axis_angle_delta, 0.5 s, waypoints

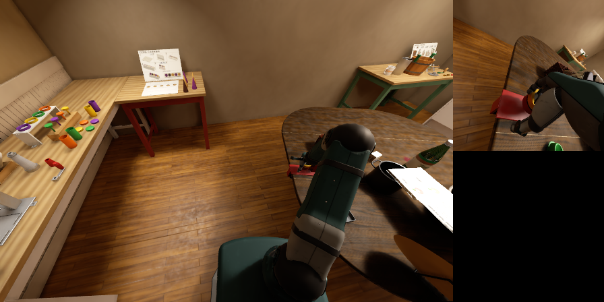R 603 -277 83, 0 0 -100, 88 -48 0, 48, tips 15 4 124, 19 91 126, 6 44 74. Base. Camera 20 176 845, 67 1 -74, 2 -100 0

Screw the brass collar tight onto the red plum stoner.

position: 0.3 -3.5 0.0; rotation: 0.02 -0.02 -1.00 2.5; gripper: 5.1; thumb: 0.0 0.0 0.0; index: -0.7 0.4 -0.1; middle: 0.0 0.0 -0.1
base: 0.0 0.0 -0.1
